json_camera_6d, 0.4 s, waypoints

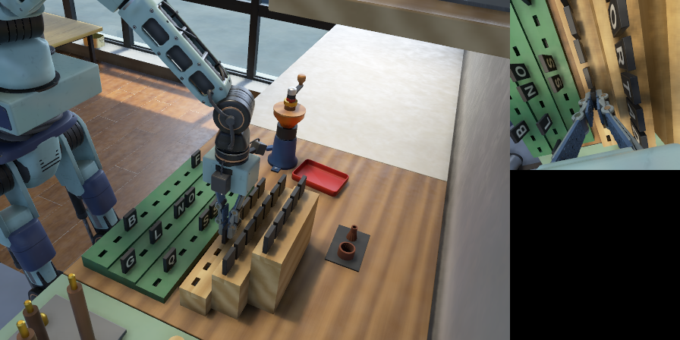R -58 121 896, -8 81 59, 90 31 -30, 8. Base. Camera 714, 7 -81 -58
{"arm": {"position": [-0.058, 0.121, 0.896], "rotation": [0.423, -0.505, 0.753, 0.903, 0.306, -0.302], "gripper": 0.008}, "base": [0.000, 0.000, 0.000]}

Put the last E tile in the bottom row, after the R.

{"arm": {"position": [-0.058, 0.123, 0.897], "rotation": [0.423, -0.504, 0.753, 0.903, 0.306, -0.302], "gripper": 0.022}, "base": [0.000, 0.000, 0.000]}
